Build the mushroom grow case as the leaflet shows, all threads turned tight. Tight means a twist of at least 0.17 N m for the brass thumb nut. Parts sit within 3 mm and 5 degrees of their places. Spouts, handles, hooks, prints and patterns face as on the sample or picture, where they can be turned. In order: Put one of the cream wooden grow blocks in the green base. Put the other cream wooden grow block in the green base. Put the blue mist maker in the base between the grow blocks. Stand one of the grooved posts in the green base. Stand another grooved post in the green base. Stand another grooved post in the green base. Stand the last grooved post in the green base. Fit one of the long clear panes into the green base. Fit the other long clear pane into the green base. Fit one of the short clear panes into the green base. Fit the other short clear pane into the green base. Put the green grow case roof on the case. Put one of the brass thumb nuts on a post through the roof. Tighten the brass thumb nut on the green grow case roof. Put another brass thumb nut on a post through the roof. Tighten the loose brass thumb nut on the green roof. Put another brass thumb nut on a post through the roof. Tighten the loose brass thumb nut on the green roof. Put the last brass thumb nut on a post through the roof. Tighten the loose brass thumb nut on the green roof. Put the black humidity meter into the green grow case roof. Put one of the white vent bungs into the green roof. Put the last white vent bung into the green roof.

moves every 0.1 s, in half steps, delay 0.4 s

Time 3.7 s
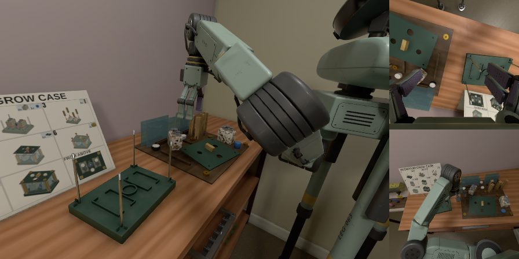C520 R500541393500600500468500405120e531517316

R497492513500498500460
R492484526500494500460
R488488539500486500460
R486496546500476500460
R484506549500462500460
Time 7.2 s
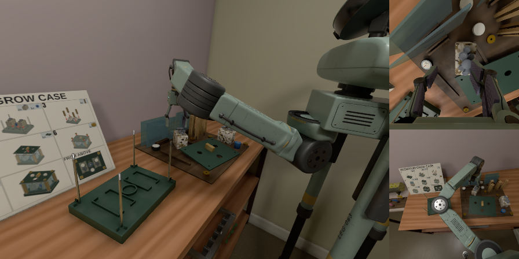C520 R483569451500600500594500535068e504519364

R516510509
R509508504
hold
hold
hold
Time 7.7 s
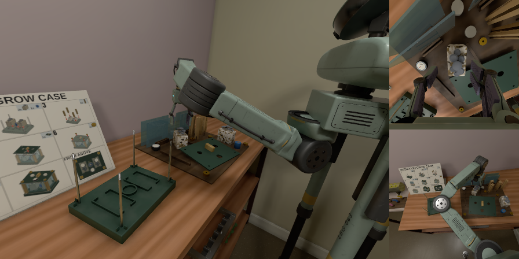C520 R488568454500600500594500535068e504518366

R500516500502498498500
R500532500
R498550500
R500560500
R500562500
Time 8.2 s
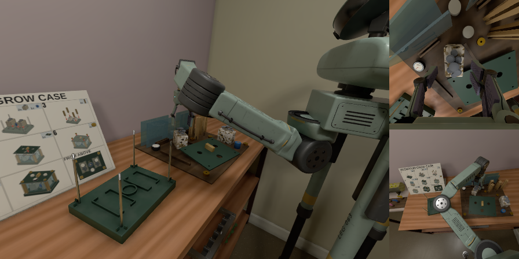C520 R490570455500600500594500535068e504519366

R500552500
R500540500
R500526500
R500514500
hold
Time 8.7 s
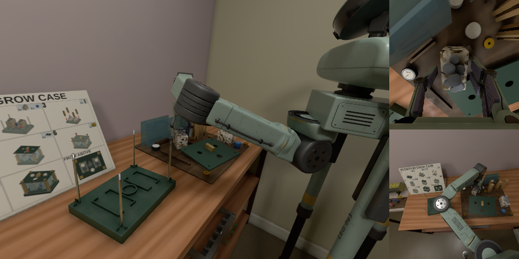C520 R489585455501600500594499535068e501526365

hold
hold
R500500500500500500477
hold
hold
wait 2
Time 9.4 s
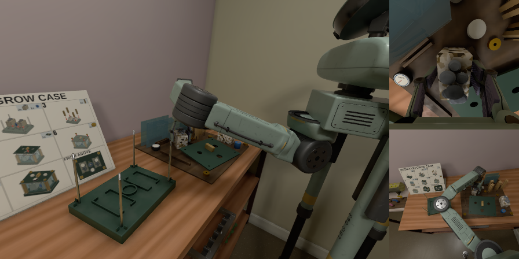C520 R489588455501600500594499535068e501527365

hold
hold
hold
R500480500
R500456498
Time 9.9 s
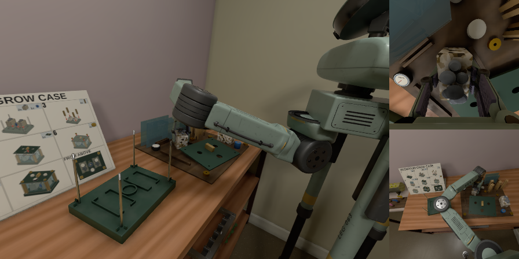C520 R489588455501600500593499535051e501527365

R498428490
R495410479
R490406457500498500500
R484410438500496500500
R478420421500492500500
R479430413498488500500
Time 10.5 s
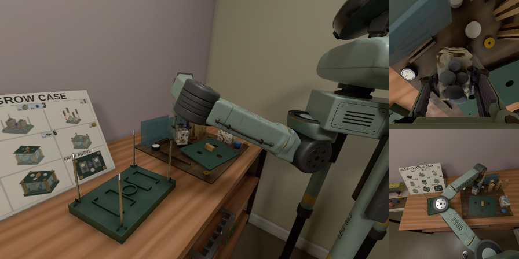C520 R489580454501600501594499535051e502523365

R477442407498484500500
R476446401498480498500
R476452401500476498500
R474454399500472500500
R471460396498470500500
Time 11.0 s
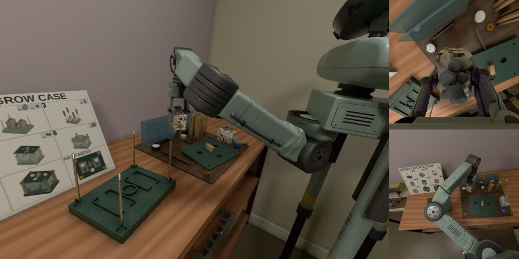C520 R485555434500600501591500542051e511513347

R468466394498468500500
R468476394498466500500
R466484395498466500500
R464496393498468500500
R460508392500470500500
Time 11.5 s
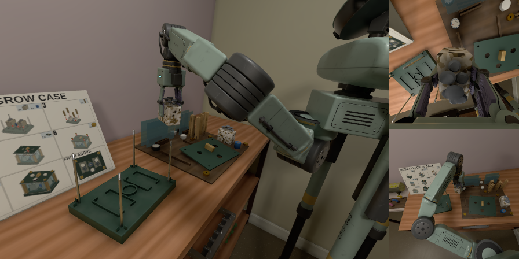C520 R479544410500600501580499560051e520510334

R459522396500472500500
R458534403498476500500
R460546411498482500500
R458556413498484500500
R461568418500488500500
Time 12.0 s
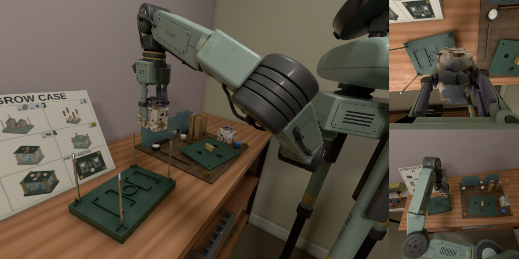C520 R469541381500600501558499582051e530511321

R466578428500492500500
R474584446498496502500
R482582465498498502500
R492566483
R497546495
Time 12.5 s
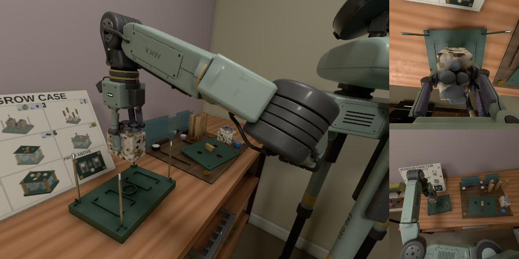C520 R458557354501600501542499591051e533522311

R500520500
hold
hold
R500498500
hold
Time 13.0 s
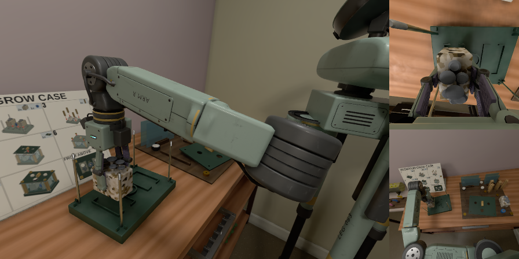C520 R454575347500600500541500591051e534529307

R500504500
R500508500
R500510500
R500508500
R500508500502500500500
R500510500
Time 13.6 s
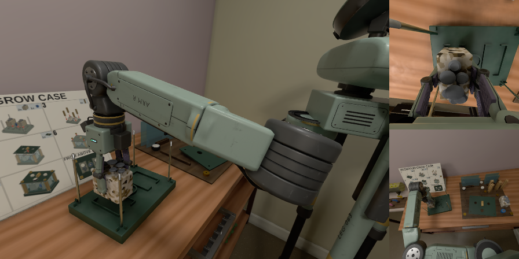C520 R454576347500600500541500591051e534530307

R498510500
R498510502
R500508502
R502510500
R500510498
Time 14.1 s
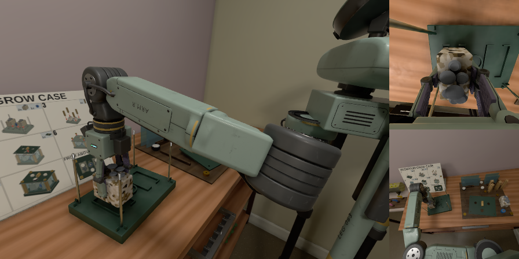C520 R454579347500600501541499591051e534531306

R500510500
R500508502
R500508500
R500510500
R500510500
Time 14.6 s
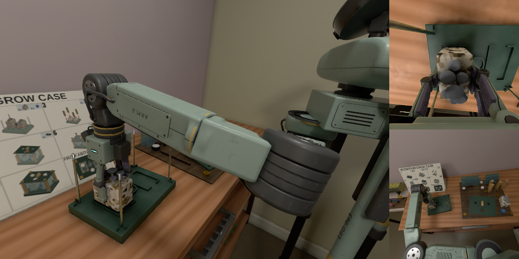C520 R454582347500600501541499591051e534533306

hold
R500500500
hold
hold
hold
hold
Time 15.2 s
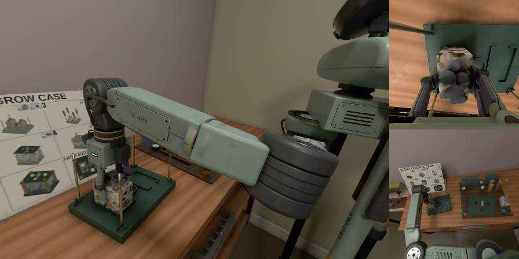C520 R454583347500600501541499591051e534534306

hold
R500500500500500500510
hold
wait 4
R500480500
R500456500
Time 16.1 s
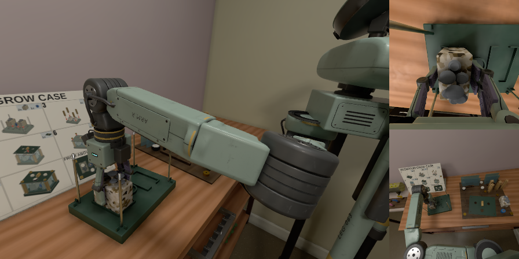C520 R454583347500600501541499591061e534534306

R500428500
R502410500500500498500
R503402503
R507404511500500500506
R523418532
R540438553
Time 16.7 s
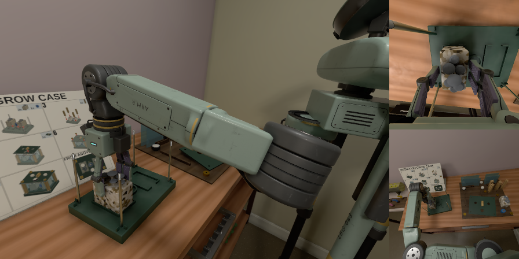C520 R454575347500600501541499591061e534529307

R555456572
R563472582
R567484588500502498500
R567492588
R567500590502504500500
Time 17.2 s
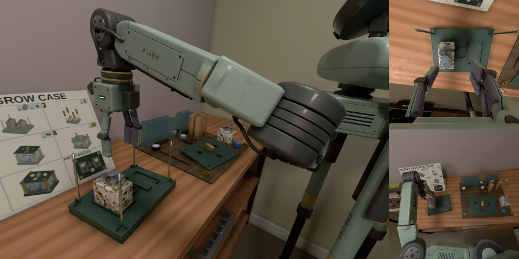C520 R459552354500600501541499591067e535518312

R569504591502504500500
R567506592502504498500e478500519
R568508594502504498500e462512525
R565510590502504500500e466502530
R567510592502506500500e459504538
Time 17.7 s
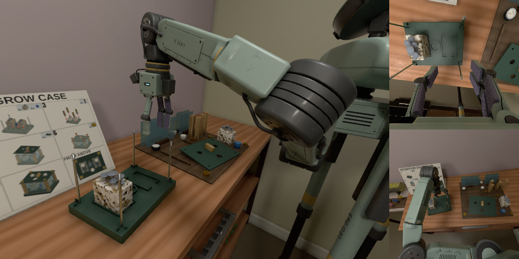C520 R478547380500600500543500590067e536510315

R567510592500506498500e453510545
R563514591500506498500e452506554
R565516592502506500500e446512561
R565514590502506500500e453504566
R565516592502506500500e452508578
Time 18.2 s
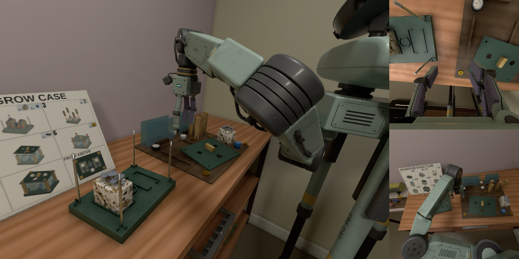C520 R496549405500600500547500588067e526512324

R565516592500506500500e452510587
R563516591502506500500e460504589
R563518591502506498500e460512597
R563518591e469508601
R563518591502504500500e474512606
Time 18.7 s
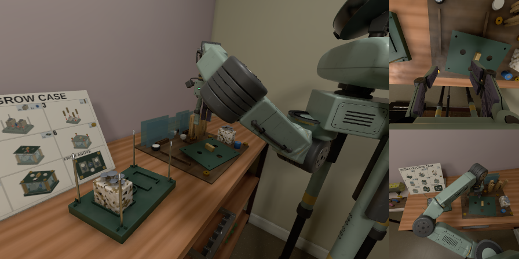C520 R512553427500600500551500586067e516513339

R563518589e481516611
R563518589500504500500e493508608
R563518591e505500607
R563518589502502500500e506518611
R557524582e508526601
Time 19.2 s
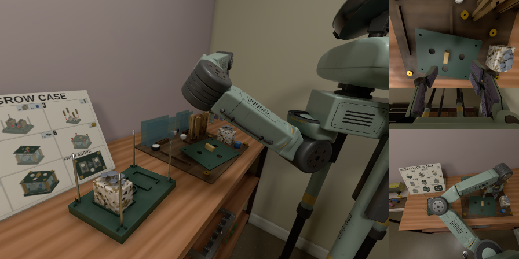C520 R529558452501600500555500584067e506515367

R551532575e513520585
R533532548
R518530527
R504518509
hold
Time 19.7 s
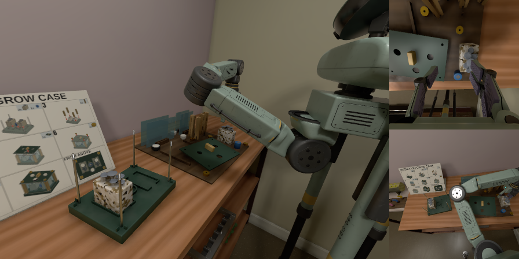C520 R547564478501600499557500582067e507519401

hold
hold
R498514498500502502500
R498532498
R498548498
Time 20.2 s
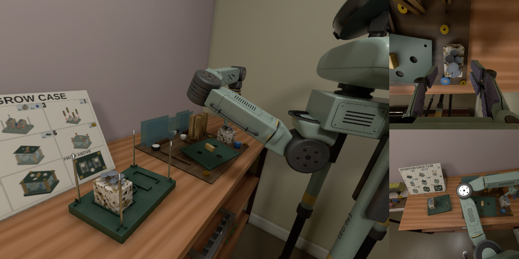C520 R551569483501600500557500582067e508520405

R498556500
R500558500
R500552500
R500540500
R500526500
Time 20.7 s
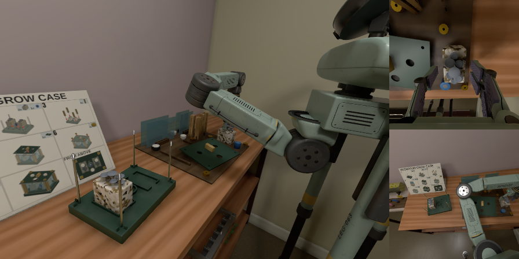C520 R551579483500600500557500582067e506524405

R500514500
hold
hold
hold
R500498500500500500478
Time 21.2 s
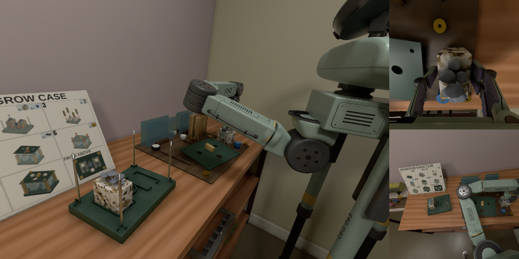C520 R551588483500600500557500582067e505528405

hold
R500500500
hold
hold
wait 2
R500500500500500500493
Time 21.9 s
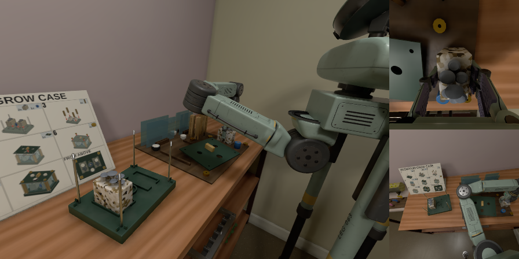C520 R551588483500600500557500582051e505528405

R500500500500500500504
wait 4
R500482498
R497462497
R487442488
R474432475e496478464
R453438455e487488439
R436452441
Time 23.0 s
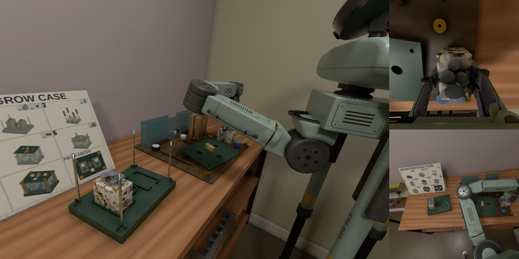C520 R551587483500600500557500582051e505527405

R428468434500498500500
R425476429
R425486429498498500500
R424492427498496500500
R424496427498496500500
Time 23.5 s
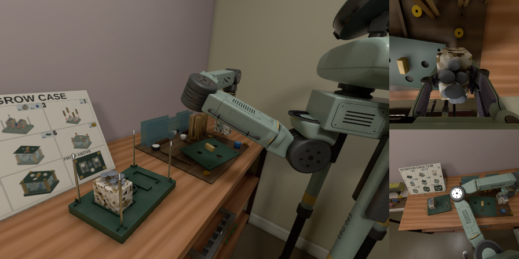C520 R539571472500600501557500582051e502523387

R422498425498494500500e499526414
R422500425500494500500e506522417
R424500427500494500500e522492413
R428498424498494500500e528484416
R429498421498494500500
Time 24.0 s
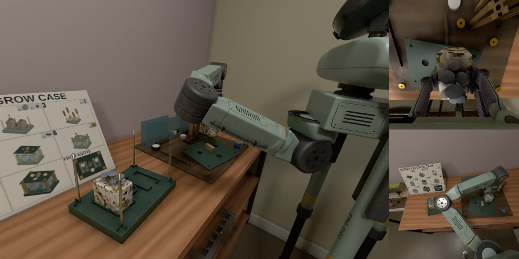C520 R519568452500600500554500584051e501527363

R428500418500492500500
R430500417500492500500e531500430
R437498418500494502500e539482436
R436498414498494502500e538490438
R441500411498494500500
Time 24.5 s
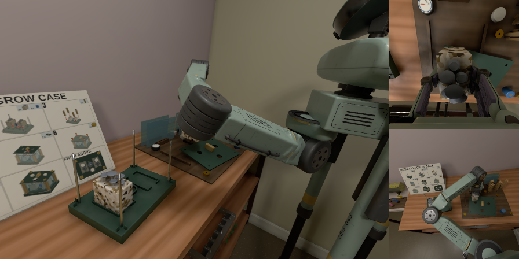C520 R499568431500600500549499587051e508528341

R446500412500496500500
R449498409500496500500e538498451
R450498405e547482453
R455500406498498500500
R456504405498496502500
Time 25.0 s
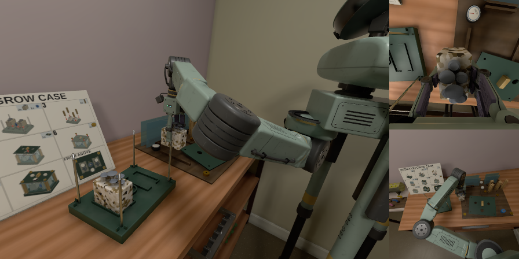C520 R482568407501600501544499590051e517529324

R460514413
R468522427
R477528454
R489528478
R497518495
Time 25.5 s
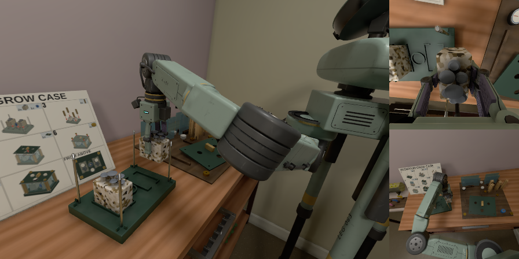C520 R470569381500600501541499591051e527529313

hold
hold
hold
R500504500
R500508500
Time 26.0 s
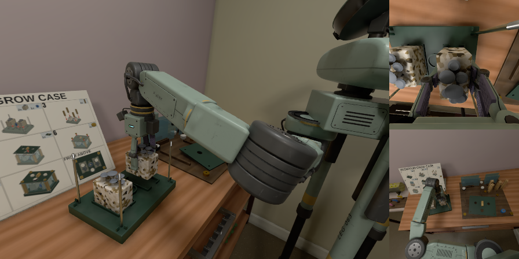C520 R466575372500600500541500591051e529532310

R500510500
R500508500
R500508500
R500510500500500498500
R500510502
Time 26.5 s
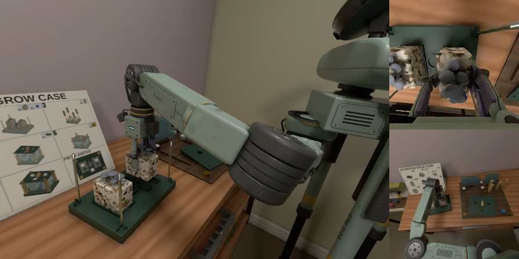C520 R466576372500600500541500591051e529533310

R500510502
R502508500
R502508500
R500510500
R500510500
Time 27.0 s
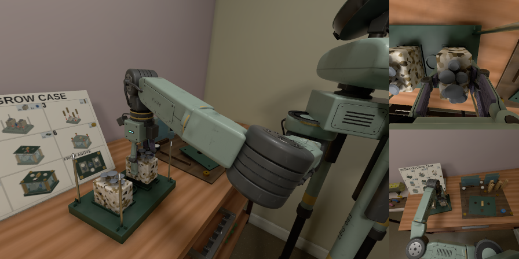C520 R466579373501600500541500591051e528534310

R500510500
R500508500
R500508500
R500508500
hold
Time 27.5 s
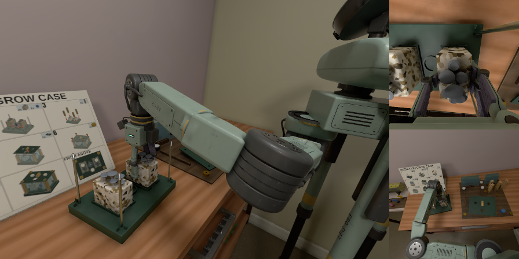C520 R466582373501600500541500591051e529535310

R500500500500500500500
hold
hold
hold
hold
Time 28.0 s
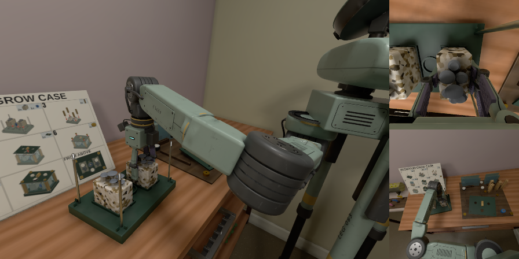C520 R466583373500600500541500591051e529536309

hold
R500500500500500500510
hold
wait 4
R500480500
R500458500
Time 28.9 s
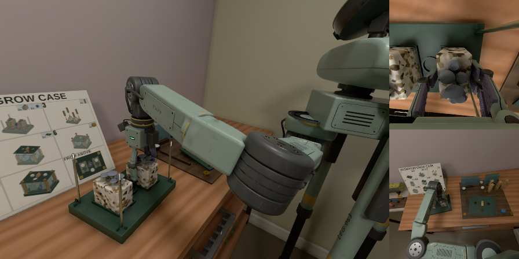C520 R466583373500600500541500591061e529536309

R500430500
R500412500
R503400503
R510402510500500500487
R526416525500502500500
R544438543500506498500
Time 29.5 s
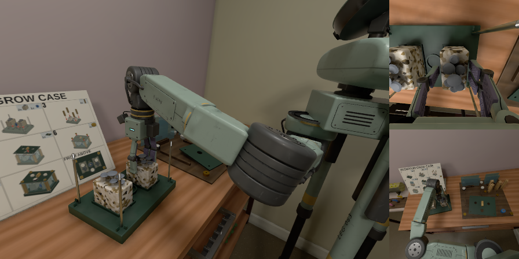C520 R466575373500600500541500591061e529532310

R561462562500512498500
R571484572500520500500
R578498577500532500500
R578508577500540498500
R578516577500544498500
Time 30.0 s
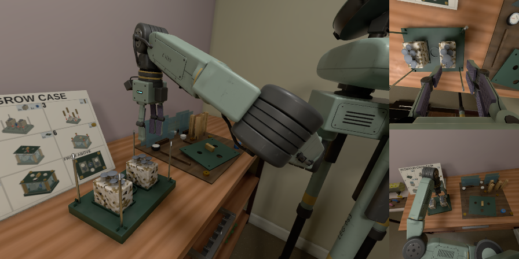C520 R471551378500600500543500590048e530520316

R579520579502546498500
R579520579502546498500
R580520576502546498500
R580520574500546500500
R580520576502546500500
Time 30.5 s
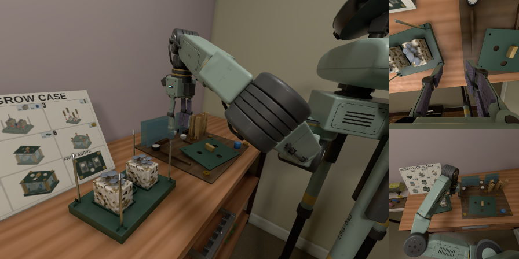C520 R493551400500600499571501571048e525517322

R580520576502546498500
R578520573502546498500
R580520573500546500500
R582520572500546500500
R584520574502546498500e468500597
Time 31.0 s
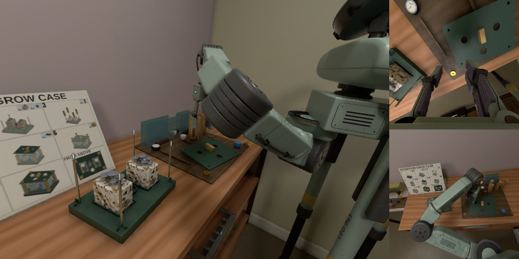C520 R515556421500600499594500535048e515517336

R580520573502544498500e473502600
R582522572502544498500e479504609
R581524570502542500500e477528620
R579528571502536500500e484532622
R575536569502528498500
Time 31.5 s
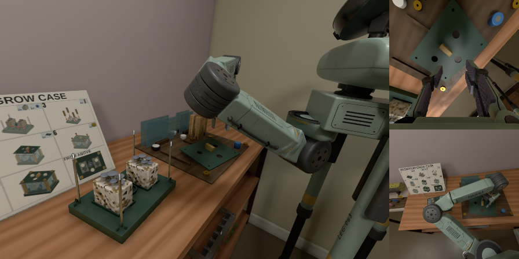C520 R534561439500600499600500496048e508515355

R566546559500518500500
R553554546502508500500
R533550530
R513538512
R501520504
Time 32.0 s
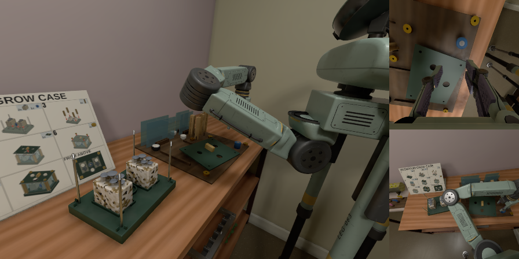C520 R558570460500600499592499460048e504519391

R500508500500500500500
hold
hold
R496514501502500500500
R496530501
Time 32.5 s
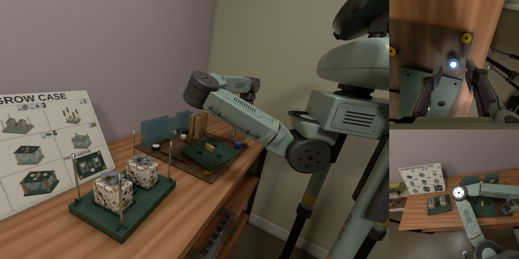C520 R564580465500600499591500458048e505521397

R498540498
R500544500
R500538500
R500528500
hold
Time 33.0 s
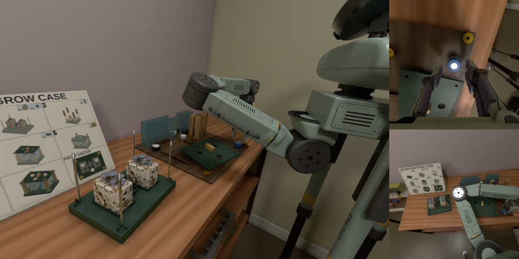C520 R563583465500600500591500458048e504523397

hold
R500500500
hold
R500500500500500500474
R500500500
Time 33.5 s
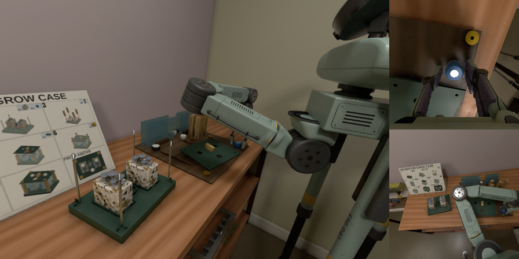C520 R563591465500600500591500458048e503526398

hold
hold
hold
hold
hold
hold
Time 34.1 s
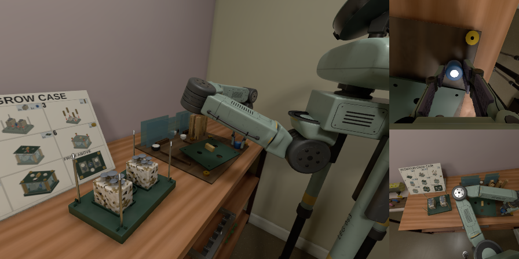C520 R563591465500600500591500458033e503526398

hold
hold
R500480498
R495460495
R480438484
R462428469
